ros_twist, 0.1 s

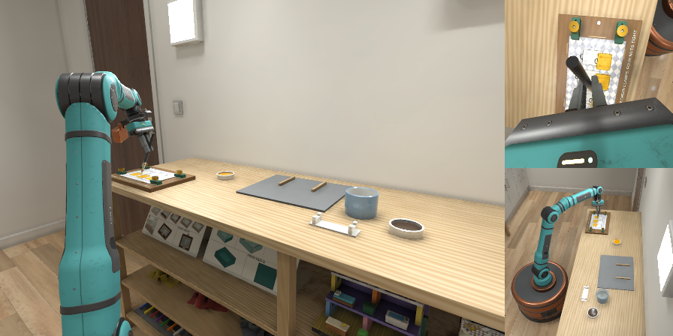R 415 642 979, 19 -29 -94, -83 -55 0, 11. Base. Camera 36 -621 1180, 58 78 -23, 80 -60 -2

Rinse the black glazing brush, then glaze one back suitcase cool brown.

twist: {linear: {x: 0.000, y: -0.009, z: 0.004}, angular: {x: 0.00, y: 0.00, z: 0.00}}
gripper: {position: 0.000}
cmd_vel: {linear: {x: 0.000, y: 0.000}, angular: {z: 0.00}}
